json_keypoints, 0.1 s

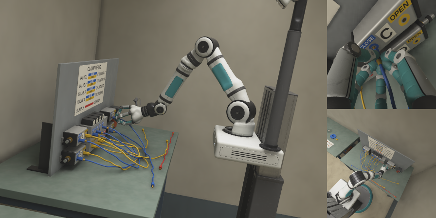R 690 -177 123, 90 -1 -43, -43 13 -89, 4, tips 0 -20 142, 11 -5 146, 5 2 142, -4 4 143, -11 -2 145. Base. Camera 285 1620 565, 9 -98 -19, -98 -12 15
{"arm": {"points": [581.9, -175.4, 175.5, 695.2, -178.7, 134.3, 684.7, -175.6, 112.5], "thumb": [0.0, -19.7, 142.0], "index": [10.7, -4.6, 145.7], "middle": [4.8, 2.3, 142.5], "ring": [-4.2, 3.6, 142.6], "little": [-10.5, -2.4, 145.2]}, "base": [0.0, 0.0, 0.000]}

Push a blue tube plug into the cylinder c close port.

{"arm": {"points": [585.9, -175.7, 176.4, 703.8, -180.4, 144.8, 684.2, -174.6, 103.9], "thumb": [0.0, 2.1, 127.3], "index": [-27.6, 9.5, 106.6], "middle": [-18.1, -23.9, 108.1], "ring": [17.6, -24.4, 107.7], "little": [28.0, 8.4, 106.8]}}
